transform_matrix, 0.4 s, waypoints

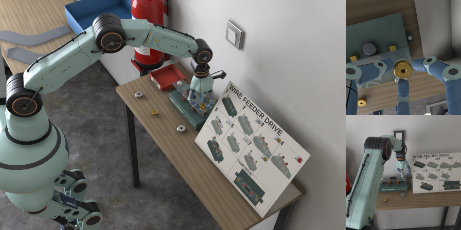R 607 -171 126, 4 -12 -99, -63 -77 6, 31, tips 0 -24 146, 20 11 146, -20 11 146. Base. Camera -75 -1178 1361, 32 60 -73, 88 -47 1
matrix: 0.774 -0.631 0.043 0.607 -0.623 -0.773 -0.118 -0.171 0.108 0.065 -0.992 0.126; gripper: 0.031; thumb: 0.000 -0.024 0.146; index: 0.020 0.011 0.146; middle: -0.020 0.011 0.146
base: 0.000 0.000 0.000

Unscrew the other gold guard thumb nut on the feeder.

matrix: 0.543 -0.838 0.045 0.606 -0.830 -0.544 -0.123 -0.171 0.127 0.029 -0.991 0.118; gripper: 0.033; thumb: 0.000 -0.025 0.147; index: 0.021 0.012 0.147; middle: -0.022 0.013 0.147
base: -0.001 0.000 0.000
